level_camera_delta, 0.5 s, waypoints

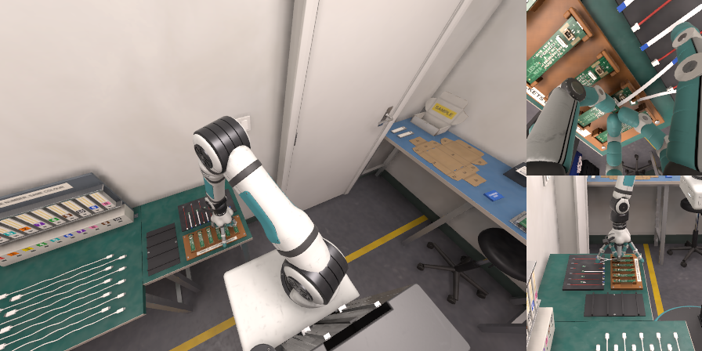R -194 901 406, 0 100 0, 92 0 40, 9, tips 0 -12 134, 94 -30 142, 7 10 134, -8 10 134, -101 -33 139. Base. Camera 1731, 0 77 63, 100 0 0

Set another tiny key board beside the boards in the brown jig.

R500505499500500500491t500505496i500500500m497496497r503496497l500500500 B500500500
